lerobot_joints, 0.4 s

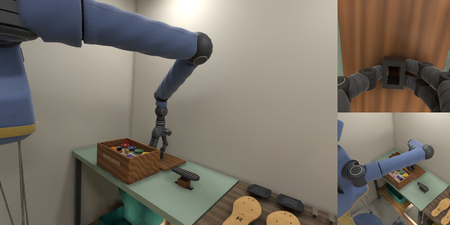R joints 94 27 -119 91 -62 3 -20, 803 -144 43, 0 0 -100, -100 10 0, 30, tips 0 -27 176, 15 26 177, -15 26 178. Torso joints 782. Base. Camera -38 -796 421, 81 57 -11, 58 -81 7
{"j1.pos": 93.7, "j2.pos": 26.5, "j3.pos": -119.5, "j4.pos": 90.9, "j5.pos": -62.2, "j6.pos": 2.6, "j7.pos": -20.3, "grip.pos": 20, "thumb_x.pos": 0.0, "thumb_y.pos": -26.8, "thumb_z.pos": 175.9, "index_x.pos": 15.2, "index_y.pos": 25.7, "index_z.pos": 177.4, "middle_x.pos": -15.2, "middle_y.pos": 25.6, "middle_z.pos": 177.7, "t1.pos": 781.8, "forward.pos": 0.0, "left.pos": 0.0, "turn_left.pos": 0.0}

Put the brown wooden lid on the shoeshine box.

{"j1.pos": 95.5, "j2.pos": 27.2, "j3.pos": -118.6, "j4.pos": 92.4, "j5.pos": -63.9, "j6.pos": 3.5, "j7.pos": -19.7, "grip.pos": 10, "thumb_x.pos": 0.0, "thumb_y.pos": -3.9, "thumb_z.pos": 167.0, "index_x.pos": 15.2, "index_y.pos": 7.9, "index_z.pos": 171.5, "middle_x.pos": -15.2, "middle_y.pos": 6.9, "middle_z.pos": 171.7, "t1.pos": 782.1, "forward.pos": 0.0, "left.pos": 0.0, "turn_left.pos": 0.0}
